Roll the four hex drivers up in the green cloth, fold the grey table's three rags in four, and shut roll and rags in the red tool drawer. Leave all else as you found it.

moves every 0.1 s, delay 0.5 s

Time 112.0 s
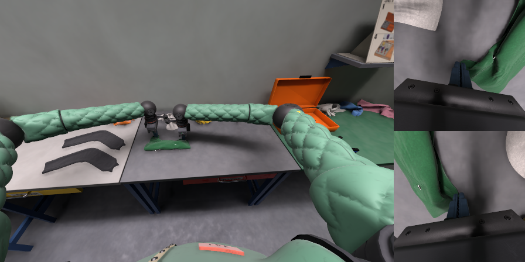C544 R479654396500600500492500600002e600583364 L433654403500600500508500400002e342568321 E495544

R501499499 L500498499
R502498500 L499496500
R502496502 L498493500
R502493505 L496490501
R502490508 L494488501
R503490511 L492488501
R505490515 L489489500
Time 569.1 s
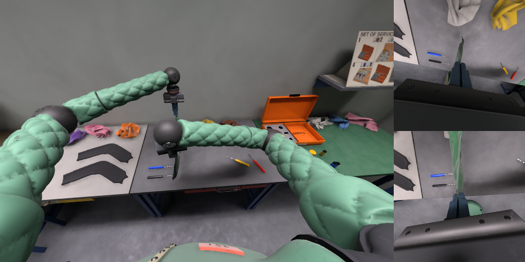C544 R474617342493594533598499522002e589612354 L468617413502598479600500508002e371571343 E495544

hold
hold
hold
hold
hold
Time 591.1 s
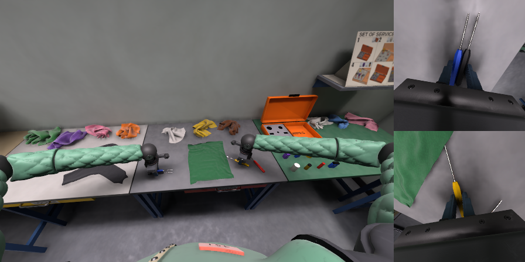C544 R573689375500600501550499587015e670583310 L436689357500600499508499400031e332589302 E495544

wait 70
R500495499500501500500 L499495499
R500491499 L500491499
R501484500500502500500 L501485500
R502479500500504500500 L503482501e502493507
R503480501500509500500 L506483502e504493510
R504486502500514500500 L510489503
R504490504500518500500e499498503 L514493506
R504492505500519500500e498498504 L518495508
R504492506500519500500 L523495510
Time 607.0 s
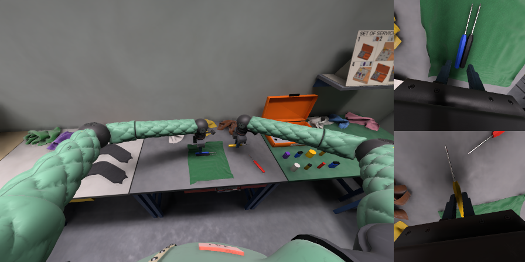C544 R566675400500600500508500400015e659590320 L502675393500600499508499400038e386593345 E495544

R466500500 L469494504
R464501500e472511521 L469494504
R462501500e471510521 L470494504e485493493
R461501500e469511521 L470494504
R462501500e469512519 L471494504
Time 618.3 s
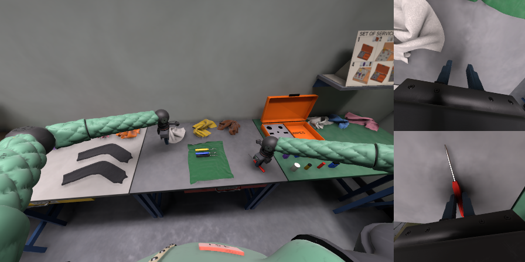C544 R601686369500600500591500541016e682571291 L449668403500600499508499400035e352582327 E495544

R480492502500519500500
R478493501500519500500
R475494501500519500500
R473494502500519500500e487509522
R472495502500519500500
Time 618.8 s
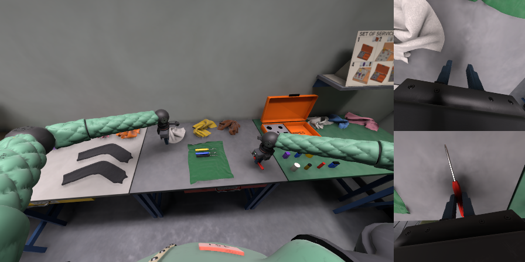C544 R596679370500600500598500521016e681572293 L448668404500600499508499400035e352582327 E495544

R470495502500518500500
R469496501500518500500
R468496502500519500500
R469497502500519500500
R468497502501519500500
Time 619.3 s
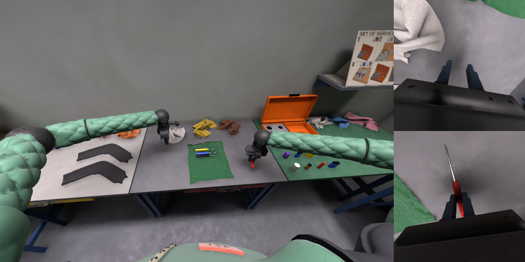C544 R585677371500600500599500486016e677575300 L449668403500600499508499400035e352582327 E495544

R468498502501519500500e480514524
R469498502500519500500
R468498503500519500500
R465499503500519500500
R463500503500519500500
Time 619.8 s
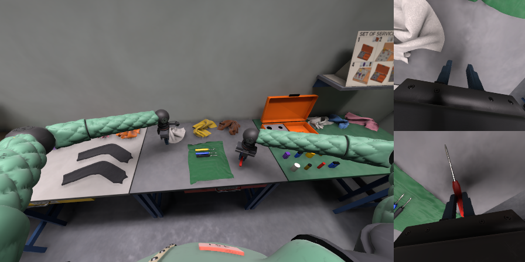C544 R569676373500600499589500454016e670582309 L449668403500600499508499400035e352582327 E495544

R461500503500519500500
R459501504500519500500e468518527
R459501504500519500500
R461501504501518500500
R462502503501518500500
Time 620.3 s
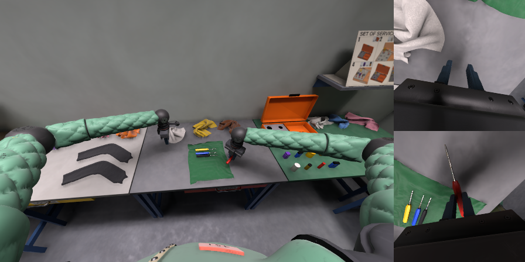C544 R553676375500600500569500427016e660589319 L449668403500600499508499400035e352582327 E495544

R464503503500518500500
R465505503500519500500e467518518
R470506502500517500500
R474508502501515500500
R480514501501510500500
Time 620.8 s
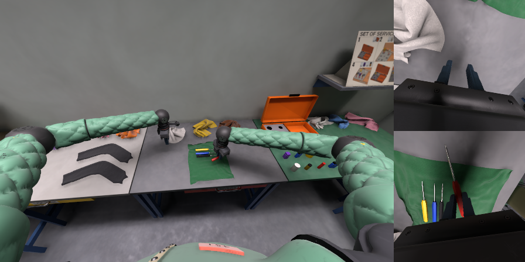C544 R533677377500600500541500409016e646599330 L449668403500600499508499400035e353582327 E495544

R486519501500506500500
R491517500
R495512499500501500500
hold
R499501499
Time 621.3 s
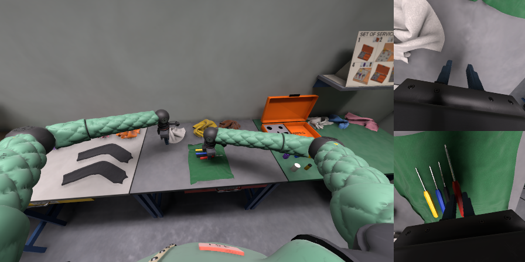C544 R517681379500600500512500401016e634607336 L449668403500600499508499400035e353582326 E495544

hold
hold
hold
hold
R501499499
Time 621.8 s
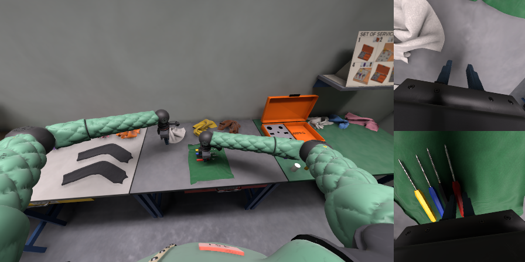C544 R514688379500600499508499400016e630611336 L449668403500600499508499400035e353582326 E495544

R502499499
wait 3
R500499499500500500510
hold
R500498499500500500504
hold
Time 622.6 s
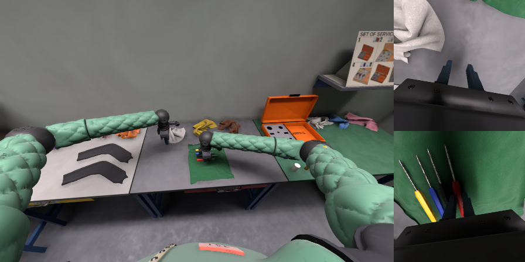C544 R514688379500600499508499400016e631611336 L449668403500600499508499400035e353582327 E495544

hold
hold
hold
hold
R500496499
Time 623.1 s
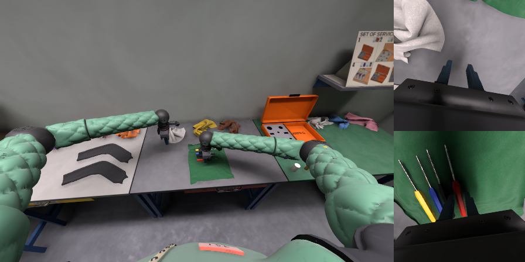C544 R514688379500600499508499400019e631611336 L449668403500600499508499400035e353582327 E495544

R501492499 L501498499
R501485499e500493505 L503498499
R502480499500498500500e501490506 L504498499
R504479500500494500503e502489506 L505499499
R507483502500487500500e503489504 L506499500
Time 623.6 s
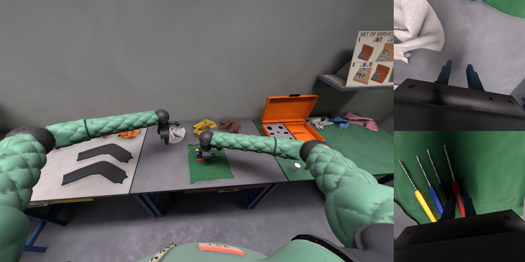C544 R514688379500600499508499400020e631611336 L449668403500600499508499400035e353582327 E495544

R510487503500483500500e505488503 L507499500
R513489506500481500500e506487503 L506498500
R516491508500481500500e507488502 L506499499
R518492510500481500500e508488501 L506499499
R519492511500482500503e509487500 L505499500
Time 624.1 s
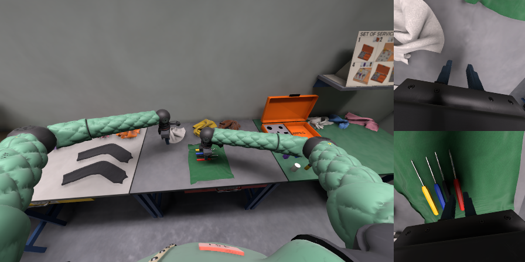C544 R516680379500600499517499402023e633606337 L451668403500600499508499400035e354583328 E495544

R520493512500481500500 L504499500
R521493513500481500500 L504499500
R520495513500481500500 L505499499
R520495513500481500503 L505499500
R519496513500481500500 L505499500
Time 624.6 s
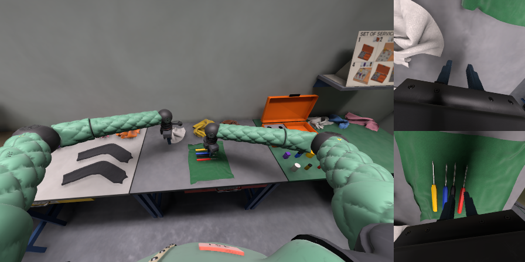C544 R524676384500600500548500413026e639598337 L454668404500600499508499400035e356583329 E495544

R518496513500481500500 L505499500
R515497512500481500500e501491503 L506499500
R512498511501481500500e498492505 L506499500
R510498510501481500500 L506499500
R508498509500481500503 L505500500501500500497
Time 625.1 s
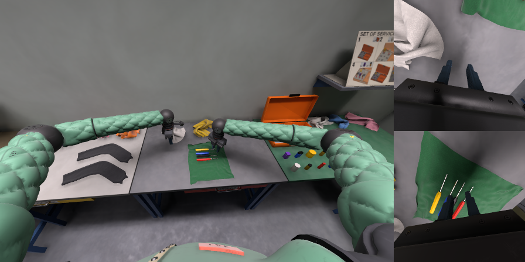C544 R534674391500600500575500434029e644592335 L456669404500600499508499400035e358584330 E495544

R506498509500481499500 L506499501
R505499508500482499500 L507500501
R505499509500481500500 L508500501
R506498509500481500500 L508500500
R505498509500481500500e495495507 L508499500e512501508
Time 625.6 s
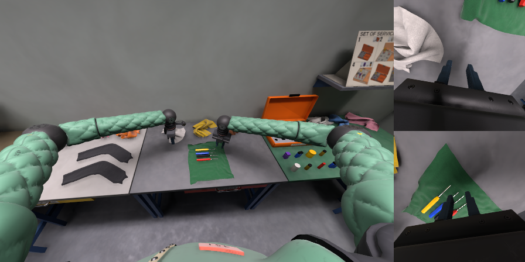C544 R541673397500600500593500463031e647588335 L460669405500600500508500400035e360584332 E495544

R505498508500481500500 L508500501
R505498508500482500500 L508500501
R505499508501481500500 L509501500
R504499508501481500500 L509500501
R503499508500481500500 L509500501
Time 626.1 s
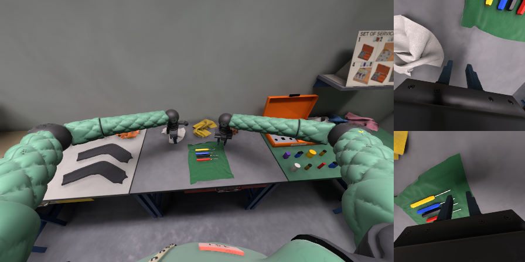C544 R544673402500600500600500496032e646585336 L464670405500600500508500400032e363585334 E495544

R503498508500481500500 L509501502
R503499508500481500500 L509501502
R503499507500482500500e492497508 L509501501
R502499507500482500500 L510501501
R502499507501481499500 L510501501
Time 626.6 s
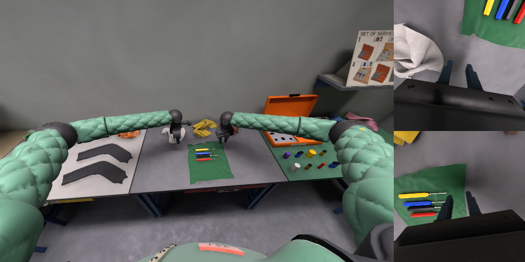C544 R546674407500600500596500529032e646583337 L468670407500600500508500400032e367586336 E495544

R501499506501481500500 L509501501
R500499506500481500500 L509501501
R500499506500481500500 L509502501
R499500506500481500500 L509502501
R499500505500481500500 L509502501
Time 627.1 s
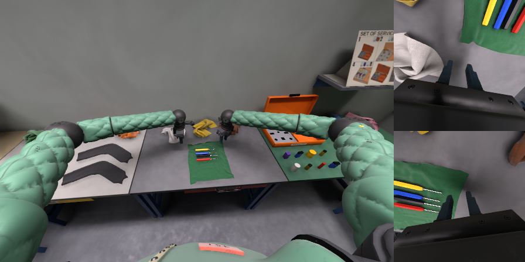C544 R548674411500600500580500559032e645581338 L474672408500600500508500400032e371587339 E495544

R498500505500481500500e489499509 L509502501
R498501505501481500500 L509503502
R497502504501482499500 L508504502
R496503504500481499500 L509505501
R495503504500481500500 L509505501e516504507
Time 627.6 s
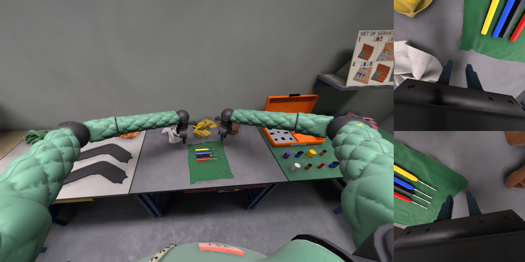C544 R548675415500600500556500583032e643581340 L479673409500600500508500400032e375589340 E495544

R495504504500481500500 L509505501
R494504503500481500500 L509505502
R494504503500483500500 L509505501
R495504502501484500500e487502509 L508505501
R496503501501487500500 L506503500
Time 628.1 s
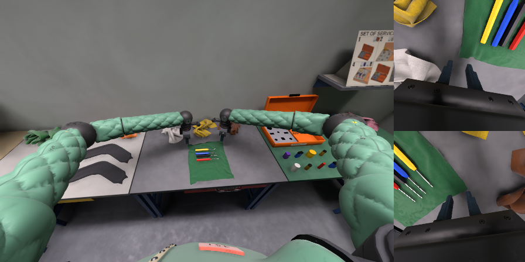C544 R547677418500600500525500597032e641580342 L484676410500600500508500400032e380590342 E495544

R496501501500492500500 L503502500
R497500499500496500500 L501500500
R498499499
L500498499
hold
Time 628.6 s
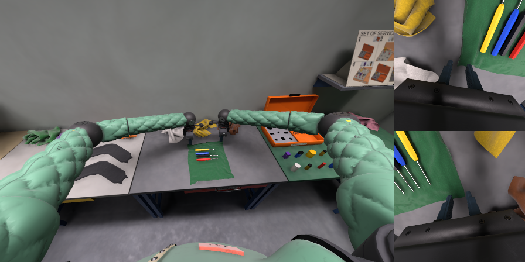C544 R544679419500600501496499600032e638580344 L488679411500600500508500400032e385592344 E495544

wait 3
R498498499 L498498499
hold
hold
R499498498
hold
L499499499
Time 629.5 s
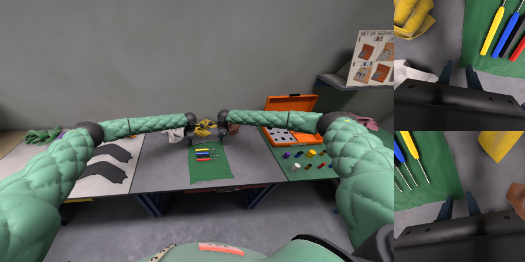C544 R544680420500600500492500600032e637580345 L489680411500600500508500400032e385592344 E495544

R499500499 L499500498
R499502499 L499502498
R499505499 L499506498
R500508499 L498509498
R500512499 L498512497
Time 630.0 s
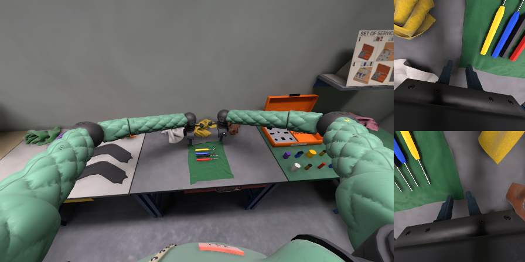C544 R543680419500600500492500600032e637580345 L488680411500600500508500400032e385592344 E495544

R500513499 L499513497
R500512499 L499513497
R500510498 L499511497
R500507498 L499507497
R499503499 L499503498
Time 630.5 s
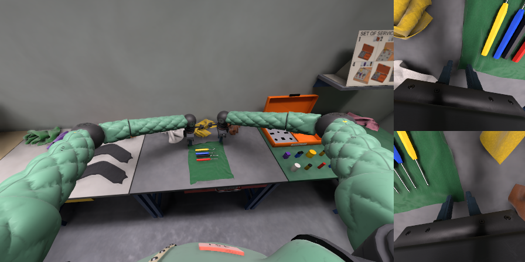C544 R543684420500600500492500600032e636582345 L488684411500600500508500400032e386594343 E495544

L499501499
R500500499
R500500499
hold
R500500499500500500496 L499500499500500500495
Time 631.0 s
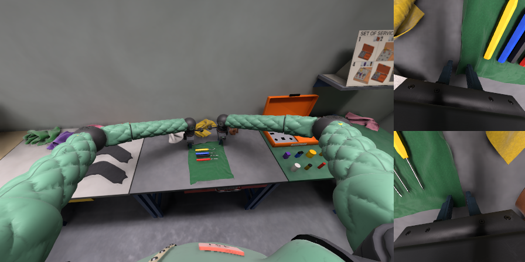C544 R544689419500600500492500600032e635585345 L488689410500600500508500400032e386597342 E495544

hold
R500500498500500500490 L499500499500500500489
R500500497
R500500497500500500493 L500500499500500500493
R499500497
R499500497501500500496 L499500499500500500495
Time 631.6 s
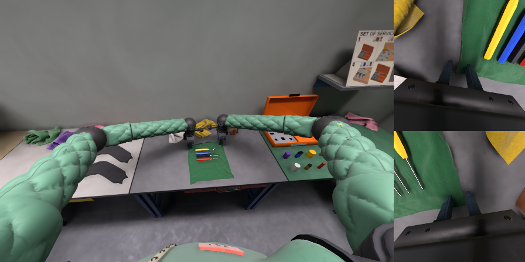C544 R544689420500600500492500600028e635585345 L488689410500600500508500400027e387597343 E495544

L499500499
R500500497500500500497 L499500499501500500497
R500500497
R500500497
R500500497
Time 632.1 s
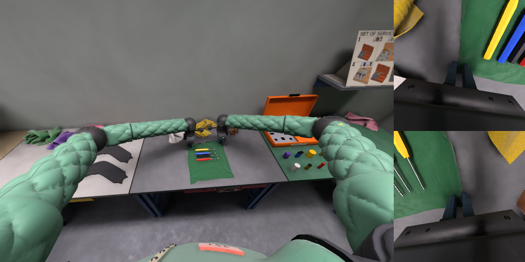C544 R544689419500600500492500600011e635585345 L488689410500600499508499400009e387597343 E495544

R500500497
R499500497
hold
R499500498
hold
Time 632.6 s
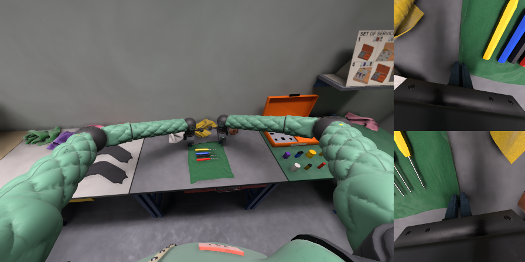C544 R544689418499600500492500600008e636585344 L488689410500600500508500400004e387597343 E495544

hold
hold
hold
R499499498 L499499499499500499500
R499497497499500499500 L499497499
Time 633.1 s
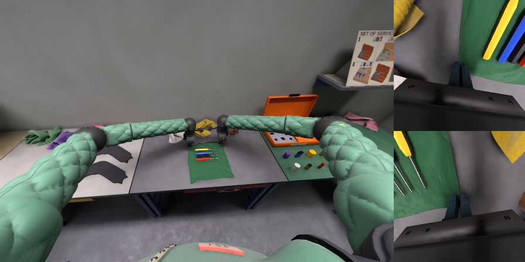C544 R544689418499600500492500600008e636585344 L488689410500600500508500400004e387597343 E495544

R500493496498500499500 L499494499498500500495
R499489495497500500500 L500491499497500500500
R500487493496500500500e495496505 L500488498496500499500
R500487492496500500500 L500487497496500499500e507496505
R500487491497500499500 L499487494496500500500
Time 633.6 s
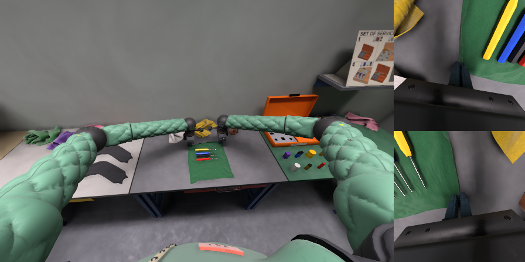C544 R544689417500600500492500600008e636585344 L488689410500600499508499400002e387597343 E495544

R500486490497500499500 L500487492497500500500
R499487490497500500500 L500488490497500500500
R500488490497500500500 L500488489497500500500
R501489489496500500500 L500489487496500500500
R501489488 L500490486
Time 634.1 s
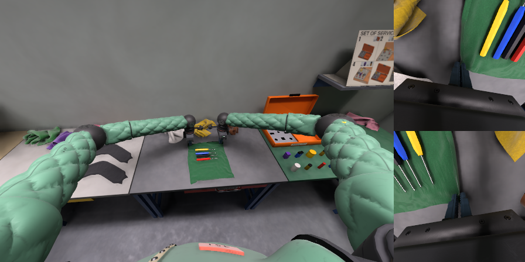C544 R544684414500600494492506599008e637582344 L488684409501600493508493401002e387594344 E495544

R500490488498500499500 L500490487
R500490488500500499500 L500490488
R499490488501500500500 L500490489501500500500
R500491488503500501500 L500491488502500500500
R500492488503500500500 L500491488503500500500
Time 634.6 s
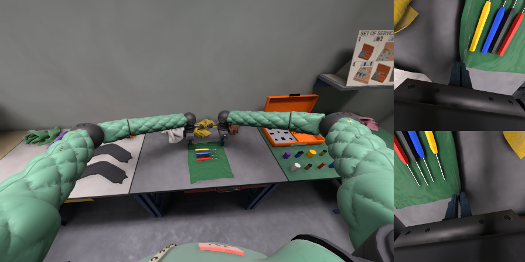C544 R545678409500599488492512599008e639580343 L488679404501599488508487401002e385593343 E495544

R500492488503500500500 L500492488503500500500
R500492488503500500500 L500493488503500500500
R501493488504500500500 L500494488504500500500
R501494488505500500500e505497496 L501494488505500500500e498497500
R500494488507500501500 L500494488507500501500
